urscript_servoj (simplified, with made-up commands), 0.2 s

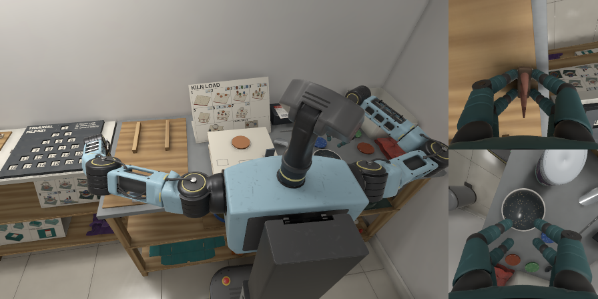R joints 66 79 -57 110 89 -101 -3, 421 -374 191, 0 0 -100, 84 54 0, 32, tips 19 -24 131, 19 24 131, -19 24 131, -19 -24 131. L joints 87 74 -115 56 -74 67 62, 428 617 24, 0 0 -100, 13 99 0, 17, tips 19 19 131, 19 -15 131, -19 -16 131, -19 18 131. Torso joints 735. Base. Camera -298 210 918, 69 -9 -72, -11 -99 2
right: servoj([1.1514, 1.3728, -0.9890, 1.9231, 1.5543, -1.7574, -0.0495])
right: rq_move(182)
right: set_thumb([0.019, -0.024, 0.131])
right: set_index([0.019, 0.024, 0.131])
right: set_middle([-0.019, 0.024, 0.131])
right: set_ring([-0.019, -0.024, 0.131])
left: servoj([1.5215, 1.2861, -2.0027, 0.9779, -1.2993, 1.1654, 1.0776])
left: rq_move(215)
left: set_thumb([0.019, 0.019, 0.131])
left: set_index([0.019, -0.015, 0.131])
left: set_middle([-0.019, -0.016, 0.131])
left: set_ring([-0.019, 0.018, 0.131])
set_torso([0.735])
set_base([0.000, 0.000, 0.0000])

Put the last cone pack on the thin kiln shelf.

right: servoj([1.1515, 1.3736, -0.9888, 1.9236, 1.5549, -1.7574, -0.0495])
right: set_thumb([0.019, -0.025, 0.131])
right: set_ring([-0.019, -0.025, 0.131])
left: servoj([1.5396, 1.2951, -1.9988, 0.9903, -1.3136, 1.1844, 1.0840])
left: rq_move(249)
left: set_thumb([0.019, 0.012, 0.128])
left: set_index([0.019, -0.003, 0.126])
left: set_middle([-0.019, -0.002, 0.126])
left: set_ring([-0.019, 0.003, 0.126])
